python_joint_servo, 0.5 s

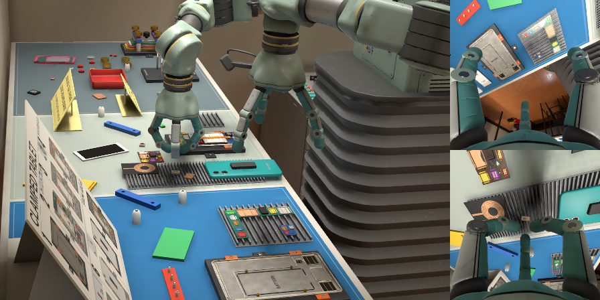R joints 82 17 -93 87 -129 102 80, 521 -46 53, 0 0 -100, -75 66 0, 18, tips 0 -17 132, 15 9 132, -15 9 133. L joints 113 55 -102 121 -110 109 -61, 409 263 221, 0 0 -100, 0 -100 0, 142, tips 0 82 147, 71 -41 147, -71 -41 147. Torso joints 365. Base. Camera 786 1410 696, -23 -89 -39, -97 22 6
right.servo_j([1.437, 0.304, -1.615, 1.518, -2.250, 1.779, 1.388])
right.gripper.move(0.018)
right.move_thumb(0.000, -0.017, 0.132)
right.move_index(0.015, 0.009, 0.132)
right.move_middle(-0.015, 0.009, 0.133)
left.servo_j([1.970, 0.962, -1.778, 2.109, -1.926, 1.898, -1.057])
left.gripper.move(0.142)
left.move_thumb(0.000, 0.082, 0.147)
left.move_index(0.071, -0.041, 0.147)
left.move_middle(-0.071, -0.041, 0.147)
torso.move(0.365)
base.move(0.000, 0.000, 0.000)

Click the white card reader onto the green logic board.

right.servo_j([1.382, 0.297, -1.625, 1.496, -2.281, 1.741, 1.428])
right.move_thumb(0.000, -0.016, 0.132)
right.move_middle(-0.015, 0.009, 0.132)
